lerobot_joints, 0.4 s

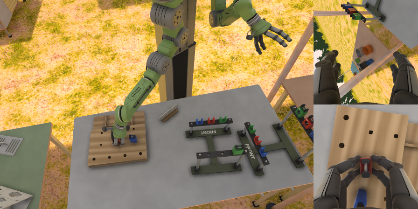R joints 72 -23 79 25 6 -75 154, 171 -656 68, -12 -35 -93, -94 34 0, 20, tips 19 -17 146, 18 19 146, -18 18 146, -18 -18 146. L joints -25 -60 74 125 107 119 153, 406 194 413, 73 26 -63, -66 3 -75, 126, tips 18 74 147, 18 -74 147, -18 -74 147, -18 74 147. Torso joints 838. Base. Camera 784 -699 1139, -51 28 -81, 58 81 -9
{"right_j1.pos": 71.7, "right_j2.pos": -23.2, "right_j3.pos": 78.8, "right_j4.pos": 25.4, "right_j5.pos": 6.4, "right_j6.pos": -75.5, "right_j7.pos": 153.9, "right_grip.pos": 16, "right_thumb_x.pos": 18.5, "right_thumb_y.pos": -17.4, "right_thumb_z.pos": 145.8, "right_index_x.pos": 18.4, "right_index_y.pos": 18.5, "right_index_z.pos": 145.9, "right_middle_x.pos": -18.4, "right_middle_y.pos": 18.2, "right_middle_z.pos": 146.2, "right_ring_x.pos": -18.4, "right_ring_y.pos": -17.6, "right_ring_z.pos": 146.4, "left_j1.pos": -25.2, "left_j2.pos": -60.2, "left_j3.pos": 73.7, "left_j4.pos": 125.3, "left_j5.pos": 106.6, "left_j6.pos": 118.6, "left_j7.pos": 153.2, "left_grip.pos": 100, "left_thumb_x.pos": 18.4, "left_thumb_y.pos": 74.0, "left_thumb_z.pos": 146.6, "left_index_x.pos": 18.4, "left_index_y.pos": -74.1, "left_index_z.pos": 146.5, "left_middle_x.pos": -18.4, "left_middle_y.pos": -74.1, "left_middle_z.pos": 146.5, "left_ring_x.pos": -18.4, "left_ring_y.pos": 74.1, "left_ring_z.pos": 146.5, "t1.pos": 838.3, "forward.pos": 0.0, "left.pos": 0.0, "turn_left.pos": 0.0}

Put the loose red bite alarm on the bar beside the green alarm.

{"right_j1.pos": 71.7, "right_j2.pos": -24.7, "right_j3.pos": 81.3, "right_j4.pos": 26.1, "right_j5.pos": 7.3, "right_j6.pos": -77.6, "right_j7.pos": 154.2, "right_grip.pos": 3, "right_thumb_x.pos": 18.5, "right_thumb_y.pos": 4.2, "right_thumb_z.pos": 136.1, "right_index_x.pos": 18.4, "right_index_y.pos": -14.2, "right_index_z.pos": 130.2, "right_middle_x.pos": -18.4, "right_middle_y.pos": -14.5, "right_middle_z.pos": 129.3, "right_ring_x.pos": -18.4, "right_ring_y.pos": 16.1, "right_ring_z.pos": 128.7, "left_j1.pos": -25.1, "left_j2.pos": -60.2, "left_j3.pos": 73.6, "left_j4.pos": 125.4, "left_j5.pos": 106.7, "left_j6.pos": 118.5, "left_j7.pos": 153.2, "left_grip.pos": 100, "left_thumb_x.pos": 18.4, "left_thumb_y.pos": 74.0, "left_thumb_z.pos": 146.6, "left_index_x.pos": 18.4, "left_index_y.pos": -74.1, "left_index_z.pos": 146.5, "left_middle_x.pos": -18.4, "left_middle_y.pos": -74.1, "left_middle_z.pos": 146.5, "left_ring_x.pos": -18.4, "left_ring_y.pos": 74.1, "left_ring_z.pos": 146.5, "t1.pos": 838.5, "forward.pos": 0.1, "left.pos": -0.1, "turn_left.pos": 0.0}
